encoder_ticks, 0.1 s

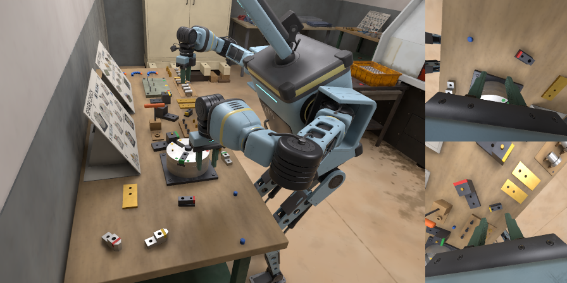R joints 114 85 -66 120 99 -107 78, 379 -433 183, 0 -1 -100, -67 -74 0, 39. L joints 125 42 -92 118 -85 90 -8, 437 164 111, -1 0 -100, 99 11 -1, 42. Torso joints 380. Base. Camera 672 862 661, -29 -80 -53, -95 29 8
3350,3018,1292,3417,3176,834,2937,39,3467,2531,1004,3393,1084,3073,1954,42,380,0,0,2048

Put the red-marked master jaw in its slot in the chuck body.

3351,3018,1293,3417,3177,833,2937,39,3469,2548,976,3349,1070,3056,2199,42,380,0,0,2048
